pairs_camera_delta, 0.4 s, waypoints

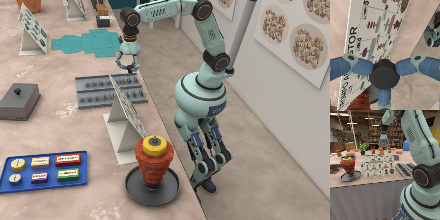R -166 -195 1532, -6 82 56, 99 -1 12, 31, tips 0 -24 132, 20 11 132, -21 11 132. Base. Camera 1060, 6 -82 -56

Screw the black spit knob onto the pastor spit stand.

position x=+0 y=+0 z=+0 grip=-15 thumb thumb_x=+0 thumb_y=+4 thumb_z=-2 index index_x=-7 index_y=-5 index_z=-4 middle middle_x=+8 middle_y=-4 middle_z=-4 | base forward=+122 left=-41 turn_left=+0.0
